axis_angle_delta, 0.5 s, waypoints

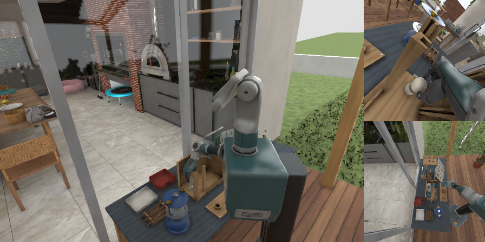R 286 -499 858, 2 2 -100, 56 83 3, 22, tips 15 20 125, 15 70 125, 6 45 70, -10 42 62, -21 40 56. Base. Camera 159 577 1803, 14 -89 -43, -99 -13 -5

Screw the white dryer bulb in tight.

position: -0.1 0.1 0.0; gripper: 2.6; thumb: -1.6 -0.1 -0.1; index: 1.6 0.1 0.0; middle: 0.0 0.0 -0.1; ring: 0.0 0.0 -0.1; little: -0.1 0.0 -0.1
base: 0.0 0.0 0.0
